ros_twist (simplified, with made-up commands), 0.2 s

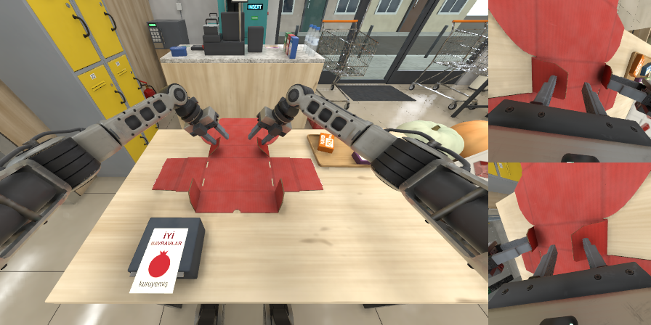R 617 -51 68, 18 52 -84, 11 -85 -51, 50. L 618 92 68, 18 -52 -83, -11 -85 51, 50. Base. Head 0 45. Camera 121 0 438, 71 0 -71, 0 -100 0

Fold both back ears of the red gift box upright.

right_twist: {linear: {x: 0.002, y: 0.062, z: -0.085}, angular: {x: 0.05, y: 0.01, z: 0.03}}
right_gripper: {position: 0.050}
left_twist: {linear: {x: -0.001, y: -0.064, z: -0.088}, angular: {x: -0.05, y: 0.00, z: 0.00}}
left_gripper: {position: 0.050}
cmd_vel: {linear: {x: 0.000, y: 0.000}, angular: {z: 0.00}}
head: {pan: 0.00, tilt: 0.00}
